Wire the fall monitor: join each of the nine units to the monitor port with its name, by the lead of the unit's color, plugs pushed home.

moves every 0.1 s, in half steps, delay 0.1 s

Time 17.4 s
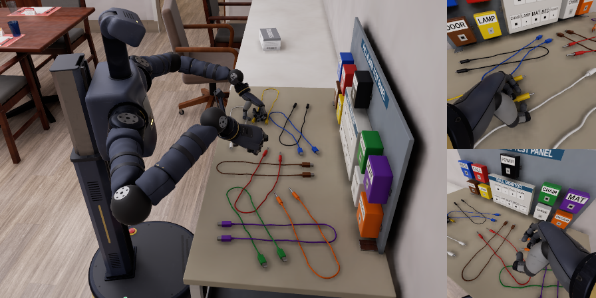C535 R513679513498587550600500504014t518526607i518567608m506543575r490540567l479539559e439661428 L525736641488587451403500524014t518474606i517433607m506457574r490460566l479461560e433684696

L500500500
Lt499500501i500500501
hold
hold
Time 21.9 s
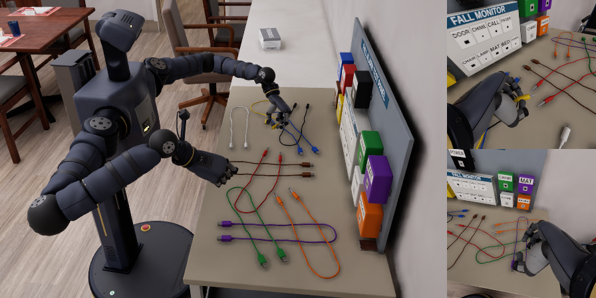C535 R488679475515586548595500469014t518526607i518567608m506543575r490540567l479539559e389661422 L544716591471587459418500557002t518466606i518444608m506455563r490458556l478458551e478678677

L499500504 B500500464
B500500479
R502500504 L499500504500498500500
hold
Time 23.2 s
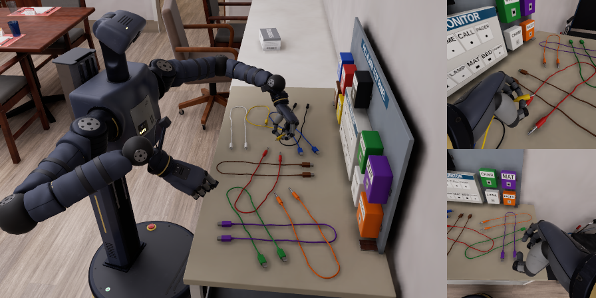C535 R478679466521587546591500458014t518526607i518567608m506543575r490540567l479539559e374661424 L546716575467587462425500566001t518466606i518444608m506455563r490458556l478458551e490678667

L524480511506452509500
L531486516506448509500
L537492518506446509500i502508496r500499500
L537496518506444512500t501494497i502507496
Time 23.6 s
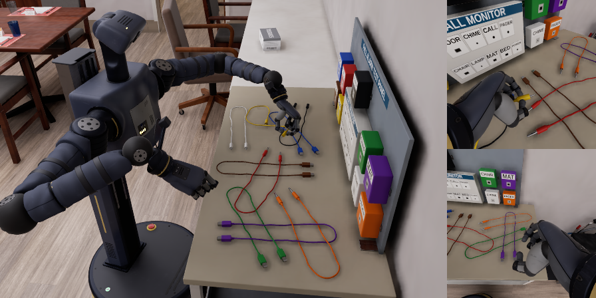C535 R478679466521587546591500458014t518526607i518567608m506543575r490540567l479539559e374661424 L552712577475586456408493538002t518466606i518444608m506455563r490458556l478458551e489675668

L537498518503444512500
L537498518500444513500
L537500518500444513500i500507496
L536500515500444513500
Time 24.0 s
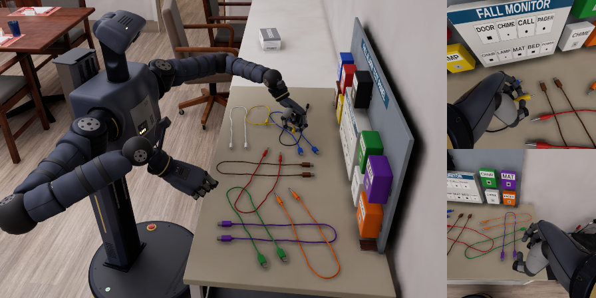C535 R478679466521587546591500458014t518526607i518567608m506543575r490540567l479539559e373661424 L560712580487586451401483498002t518466607i520444608m506455563r490457556l478458551e491675667

L538502513499444512500
L536502512496444512500e523500472
L537504510496444512500e526498469
L537504508494446511500
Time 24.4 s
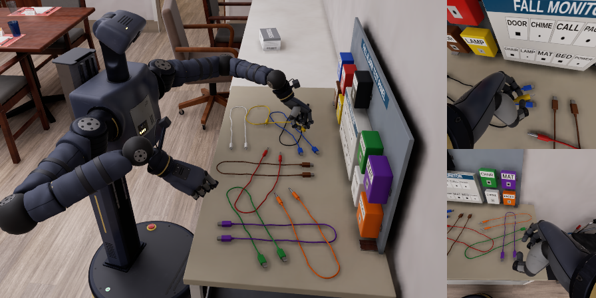C535 R478679466521587546591500458014t518526607i518567608m506543575r490540567l479539559e373661424 L569712583500585447413474458001t518466607i519444608m506455563r490457556l478458551e496675661

L538506503493446510500
L539506502493444510500
L537508498491444508500
L536510495491446508500
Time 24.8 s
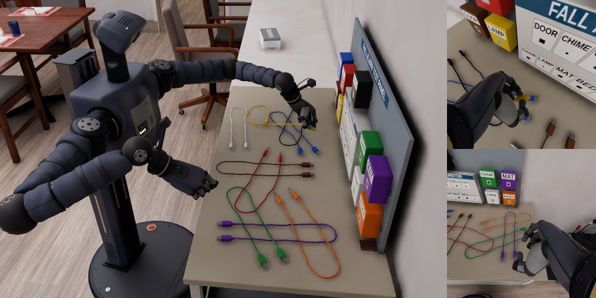C535 R478679466521587546591500458014t518526607i518567608m506543575r490540567l479539559e374661424 L578713585516582446439465429001t518466607i519444608m506455563r490457556l478458551e502677653

L536514495491446506500
L534516495489446504500
L529518494489448504500e519506452
L528518496490456503500e518500456
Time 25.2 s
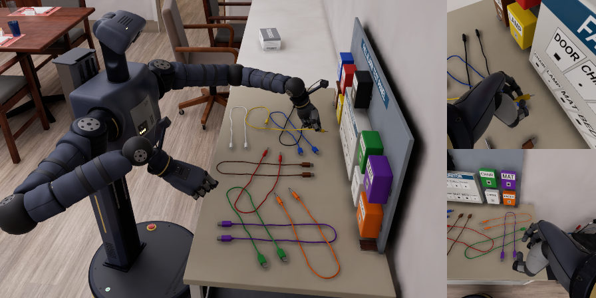C535 R478679466521587546591500458014t518526607i518567608m506543575r490540567l479539559e374661424 L586716584534580450474456414001t518466607i519444608m506455563r490457556l478458551e507679642

L529522494494472501500
L531526496497488500500
L522520497500496500500
L513510500
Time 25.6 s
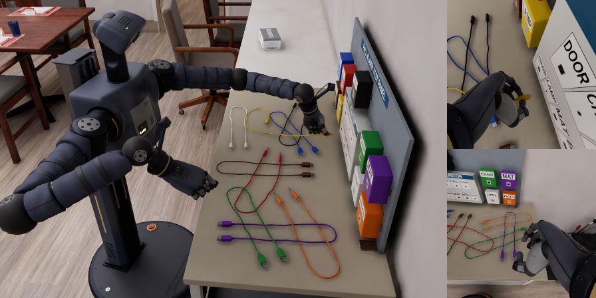C535 R478679466521587546591500458014t518526607i518567608m506543575r490540567l479539559e374661424 L593721583543578455495452413001t518466607i519444608m506455563r490457556l478458551e510680633

hold
L502500501
hold
hold
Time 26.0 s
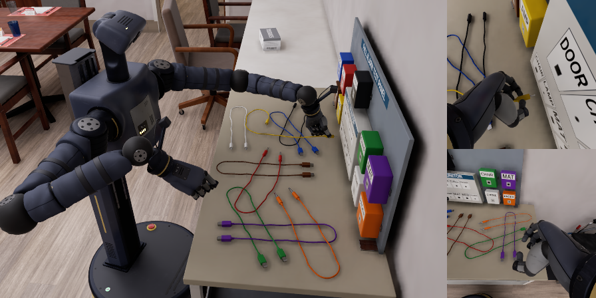C535 R478679466521587546591500458014t518526607i518567608m506543575r490540567l479539559e374661424 L595722583544578455495452412001t518466607i519444608m506455563r490457556l478458551e510680631

hold
L507500498
L514500498499500502500
L518498496
L516498495500502503500
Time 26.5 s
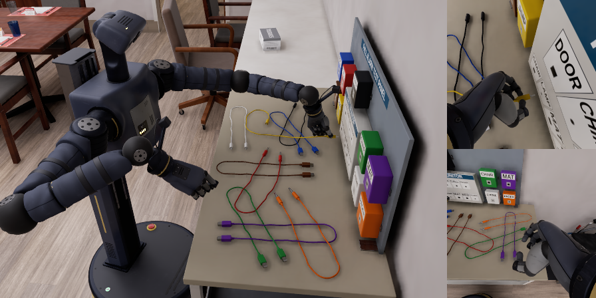C535 R478679466521587546591500458014t518526607i518567608m506543575r490540567l479539559e374661424 L597723582543578455496452413001t518466607i519444608m506455563r490457556l478458551e511680630

L514498498
L511500498
L507500500
L506500499
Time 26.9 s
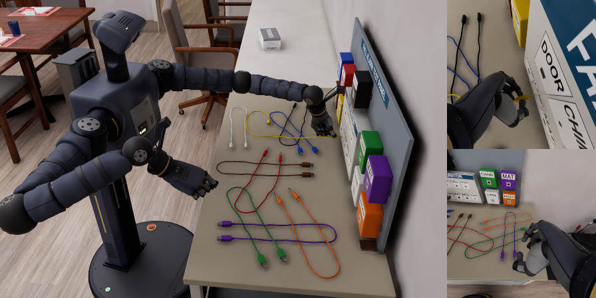C535 R478679466521587546591500458014t518526607i518567608m506543575r490540567l479539559e374661424 L600722582542579455495452412001t518466607i519444608m506455563r490457556l478458551e512679626

L506500499
L507500498
L506498499
L506500499
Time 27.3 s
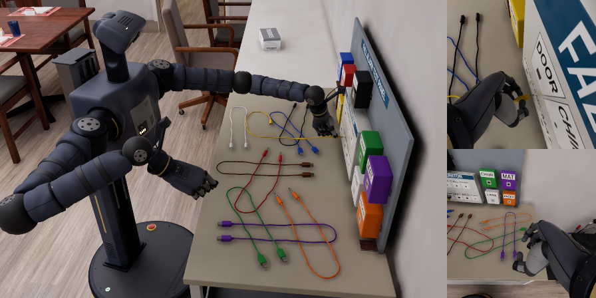C535 R478679466521587546591500458014t518526607i518567608m506543575r490540567l479539559e374661424 L601722581542579455495452412001t518466606i519444608m506455563r490457556l478458551e512679624

L504500501
Lt501492496i502508495
Lt501491496i502510495
Lt502490495i502511494
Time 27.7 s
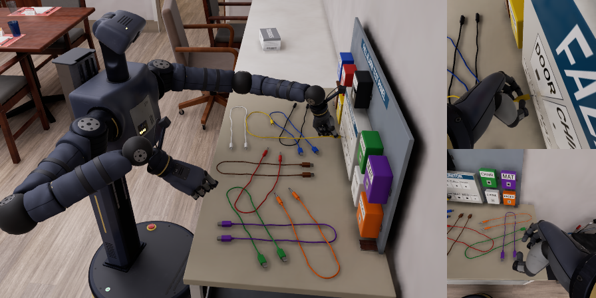C535 R478679466521587546591500458014t518526607i518567608m506543575r490540567l479539559e374661424 L601722582542579455495452412001t517466606i519444608m506455563r490457556l478458551e512679624

L503500500t502485492i502514491l500500501
L508500499t504475483i505523482m500500501r500500501
L514500498t506467474i508529473
L517500498t506467473i507529472
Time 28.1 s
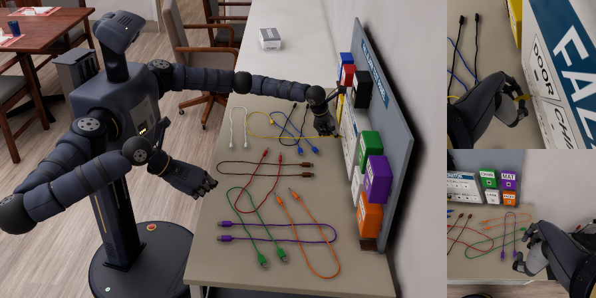C535 R478679466521587546591500458014t518526607i518567608m506543575r490540567l479539559e374661424 L602722582542579455495452412001t517466606i519444608m506455563r490457557l478458551e513678623

L516500499i508530472m500500499r500500499
L517500500t507469474i509531471
L519502502
L519502502
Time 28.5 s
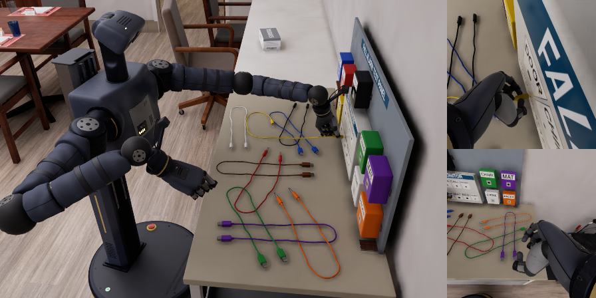C535 R477679466521586546591500458014t518526607i518567608m506543575r490540567l479539559e373661424 L604722581542579455495452412000t516463606i518442608m506455563r490457556l478458551e513678620

L518502503
L518502503
hold
hold
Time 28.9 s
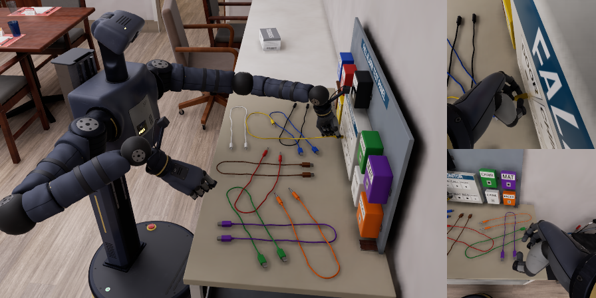C535 R477679466521586546591500458014t518526607i518567608m506543575r490540567l479539559e373661424 L605722580542579455495452412000t515462605i518441608m506455563r490457556l478458551e513677618

hold
L508502503
L500500500t506477483i506527481
Lt502491495i502511495
L500500500t499501500i500499500
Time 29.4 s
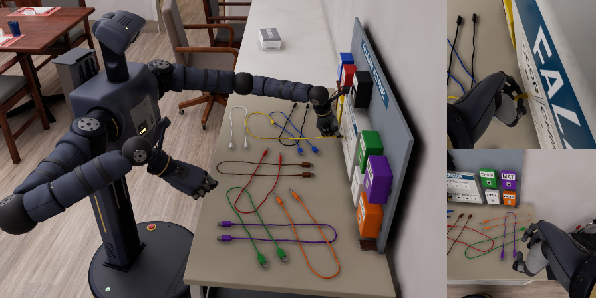C535 R478679466521587546591500458014t518526607i518567608m506543575r490540567l479539559e374661424 L605722580542579455495452412000t515462605i518441608m506456563r490457556l478458551e513678619

Lt500502500i500498500
Lt500503500i500496500
Lt500504500i499496500
Lt501506501i499495500m500501505r500501502l501502503
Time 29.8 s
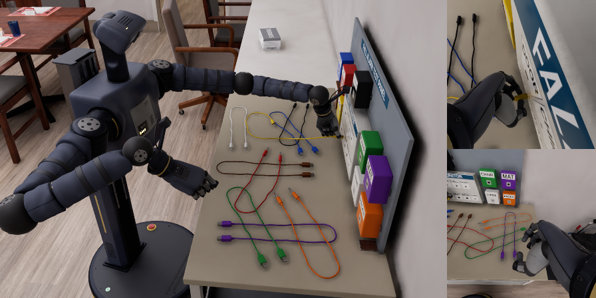C535 R478679466521587546591500458014t518526607i518567608m506543575r490540567l479539559e374661424 L605722580542579455495452412004t515465605i518438608m506455563r490457556l478458551e513677619

Lt502505501i500498500m500502507r500502506l500501503
L496496502m500501507r500501504l500501504
L479478514m500500506
L459458532t501500500m500499504r500500502
